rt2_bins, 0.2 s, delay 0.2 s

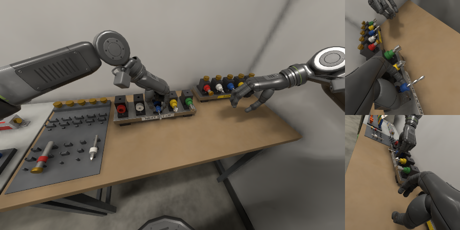R 457 -366 96, 0 27 -96, 44 86 25, 40, tips 15 19 125, 23 74 125, 6 75 125, -10 40 66, -21 39 60. L 528 -70 70, 0 0 -100, -3 100 0, 5, tips 15 -32 124, 16 -60 126, 7 -45 63, -10 -43 56, -22 -41 51. Base. Head -15 31. Camera 218 -25 362, 66 -22 -72, -24 -97 7

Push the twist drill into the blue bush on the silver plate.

0 128 128 128 128 128 128 148 128 128 128 128 128 128 128 128 128 128 128 128 128 128 128 130 128 128 128 128 128 255 127 139 132 126 117 132 128 128 128 128 128 128 128 128 128 128 128 128 128 128
